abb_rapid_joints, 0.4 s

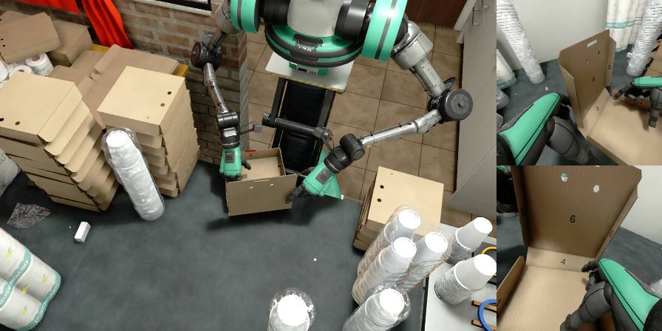R joints 5 34 -31 115 25 -55 37, 417 -86 60, -4 33 -94, 99 15 1, 72, tips 15 -12 123, 15 106 123, 6 44 74, -10 40 66, -21 39 60. L joints 24 57 -48 120 45 -43 56, 419 90 129, -8 -50 -86, -99 15 1, 72, tips 15 12 123, 15 -106 123, 7 -43 74, -10 -40 66, -21 -39 59. Torso joints 333. Base. Camera 1053 185 1192, -51 -21 -83, -35 94 -2
T_ROB_R: MoveAbsJ [4.6,34.4,-30.6,114.9,25.4,-55.1,37.4], vmax, fine, tool0;
T_ROB_R: g_MoveTo 71.7;
T_ROB_R: Set_thumb [15.0,-12.1,123.0];
T_ROB_R: Set_index [15.1,105.6,123.5];
T_ROB_R: Set_middle [6.2,43.6,74.2];
T_ROB_R: Set_ring [-9.8,40.1,66.3];
T_ROB_R: Set_little [-21.2,39.0,59.7];
T_ROB_L: MoveAbsJ [24.3,57.1,-48.0,120.4,44.5,-42.6,56.0], vmax, fine, tool0;
T_ROB_L: g_MoveTo 72.0;
T_ROB_L: Set_thumb [15.0,12.2,122.9];
T_ROB_L: Set_index [14.9,-106.1,123.4];
T_ROB_L: Set_middle [6.5,-43.4,74.2];
T_ROB_L: Set_ring [-10.0,-40.3,65.7];
T_ROB_L: Set_little [-21.0,-39.0,59.3];
Set_torso [332.5];
Set_base [0.0,0.0,0.0];

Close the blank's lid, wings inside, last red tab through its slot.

T_ROB_R: MoveAbsJ [4.2,32.5,-32.6,109.1,24.5,-50.2,35.4], vmax, fine, tool0;
T_ROB_R: g_MoveTo 71.9;
T_ROB_R: Set_thumb [14.4,-11.7,123.2];
T_ROB_R: Set_middle [6.2,43.5,74.1];
T_ROB_R: Set_ring [-9.9,40.5,65.8];
T_ROB_R: Set_little [-20.8,39.0,59.3];
T_ROB_L: Set_thumb [15.0,12.3,122.9];
T_ROB_L: Set_index [15.1,-105.5,123.9];
T_ROB_L: Set_middle [6.5,-43.4,74.3];
T_ROB_L: Set_little [-21.3,-38.9,58.6];
Set_base [0.0,-0.1,0.0];
